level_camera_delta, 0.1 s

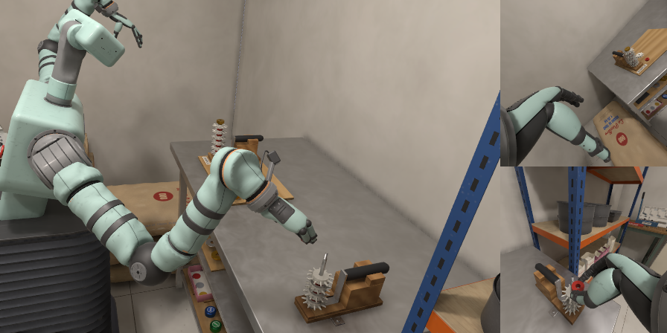R 161 431 614, 50 78 39, 61 1 -79, 8, tips 13 24 104, 13 53 105, 5 37 54. L -444 245 1481, 0 100 0, -92 0 -38, 81, tips 13 10 103, 18 -89 104, 3 -89 105. Base. Camera 619, 5 43 90, 99 -11 0

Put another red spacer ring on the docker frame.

R511500472500501499492t501507498i501493498m500500500 L500500500 B500500500
